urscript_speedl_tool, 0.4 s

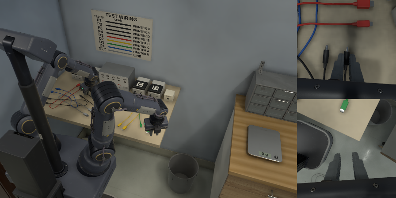R 55 981 847, -5 98 20, 98 0 20, 22. L -392 1099 1297, -33 90 27, 63 0 77, 9. Base. Camera 1116, 2 66 75, 100 -3 0

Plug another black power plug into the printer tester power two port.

speedl(in_tool([0.000, 0.000, 0.000, 0.00, 0.00, 0.00]), a=5) # right
rq_move(205) # right
speedl(in_tool([0.013, 0.046, -0.116, -0.31, 0.00, 0.66]), a=5) # left
rq_move(254) # left
set_base([0.000, 0.000, 0.000])
